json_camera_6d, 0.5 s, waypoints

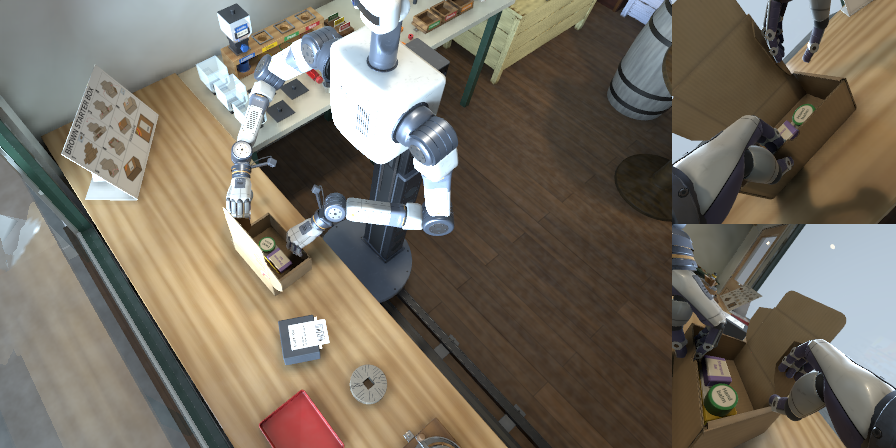R -292 -14 1523, 1 93 38, 4 38 -93, 36, tips 15 21 125, 21 74 126, 4 71 125, -13 73 122, -28 75 109. L -132 72 1568, -16 55 82, 90 -27 35, 0, tips 16 -43 123, 21 -57 125, 4 -52 125, -13 -48 121, -28 -52 109. Base. Camera 2244, 2 -51 -86
{"right": {"position": [-0.292, -0.014, 1.523], "rotation": [0.999, -0.027, 0.032, 0.040, 0.377, -0.926], "gripper": 0.036, "thumb": [0.015, 0.021, 0.125], "index": [0.021, 0.074, 0.126], "middle": [0.004, 0.071, 0.125], "ring": [-0.013, 0.073, 0.122], "little": [-0.028, 0.075, 0.109]}, "left": {"position": [-0.132, 0.072, 1.568], "rotation": [-0.413, -0.790, 0.453, 0.897, -0.268, 0.351], "gripper": 0.000, "thumb": [0.016, -0.043, 0.123], "index": [0.021, -0.057, 0.125], "middle": [0.004, -0.052, 0.125], "ring": [-0.013, -0.048, 0.121], "little": [-0.028, -0.052, 0.109]}, "base": [0.000, 0.000, 0.000]}

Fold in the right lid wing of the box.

{"right": {"position": [-0.289, -0.010, 1.516], "rotation": [1.000, 0.030, 0.001, -0.010, 0.365, -0.931], "gripper": 0.037, "thumb": [0.015, 0.021, 0.125], "index": [0.021, 0.072, 0.125], "middle": [0.004, 0.075, 0.126], "ring": [-0.013, 0.073, 0.122], "little": [-0.028, 0.075, 0.109]}, "left": {"position": [-0.130, 0.074, 1.575], "rotation": [-0.414, -0.790, 0.452, 0.899, -0.275, 0.341], "gripper": 0.000, "thumb": [0.018, -0.069, 0.110], "index": [0.020, -0.042, 0.118], "middle": [0.005, -0.042, 0.120], "ring": [-0.012, -0.045, 0.119], "little": [-0.028, -0.052, 0.109]}, "base": [0.000, 0.000, 0.000]}
